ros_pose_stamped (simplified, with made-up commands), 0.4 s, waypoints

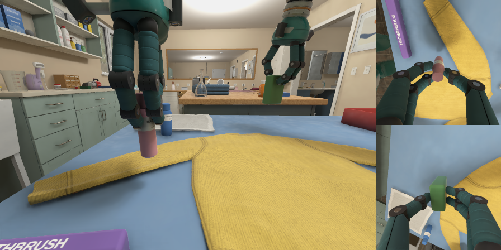R 611 -338 167, 18 4 -98, -94 -27 -19, 25, tips 0 -21 145, 12 21 146, -12 21 146. L 384 8 111, 0 1 -100, 98 -18 0, 9, tips 0 16 145, 12 -17 147, -12 -3 145. Base. Head -8 15. Camera 187 -13 146, 96 -14 -26, -14 -99 0
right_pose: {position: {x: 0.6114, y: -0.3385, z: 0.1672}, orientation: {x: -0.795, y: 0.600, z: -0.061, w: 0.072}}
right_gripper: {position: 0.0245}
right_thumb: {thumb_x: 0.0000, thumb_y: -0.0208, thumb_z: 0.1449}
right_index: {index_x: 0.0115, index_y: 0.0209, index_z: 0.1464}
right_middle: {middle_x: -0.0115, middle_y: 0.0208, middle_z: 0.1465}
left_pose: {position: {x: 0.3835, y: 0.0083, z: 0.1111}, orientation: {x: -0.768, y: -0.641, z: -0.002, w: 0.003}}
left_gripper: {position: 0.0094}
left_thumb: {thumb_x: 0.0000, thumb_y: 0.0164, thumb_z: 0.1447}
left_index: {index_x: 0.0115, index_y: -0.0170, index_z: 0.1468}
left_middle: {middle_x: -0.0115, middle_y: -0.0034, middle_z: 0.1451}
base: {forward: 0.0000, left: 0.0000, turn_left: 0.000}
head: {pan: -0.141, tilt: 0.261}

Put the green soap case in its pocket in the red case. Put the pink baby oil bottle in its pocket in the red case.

right_pose: {position: {x: 0.5481, y: -0.3507, z: 0.1839}, orientation: {x: -0.870, y: 0.485, z: -0.044, w: 0.079}}
right_gripper: {position: 0.0101}
right_thumb: {thumb_x: 0.0000, thumb_y: -0.0131, thumb_z: 0.1427}
right_index: {index_x: 0.0115, index_y: 0.0140, index_z: 0.1444}
right_middle: {middle_x: -0.0115, middle_y: 0.0138, middle_z: 0.1444}
left_pose: {position: {x: 0.3836, y: 0.0086, z: 0.1309}, orientation: {x: -0.768, y: -0.641, z: -0.002, w: 0.004}}
left_gripper: {position: 0.0000}
left_thumb: {thumb_x: 0.0000, thumb_y: 0.0096, thumb_z: 0.1423}
left_index: {index_x: 0.0115, index_y: -0.0060, index_z: 0.1428}
left_middle: {middle_x: -0.0115, middle_y: -0.0018, middle_z: 0.1442}
base: {forward: 0.0000, left: -0.0001, turn_left: 0.000}
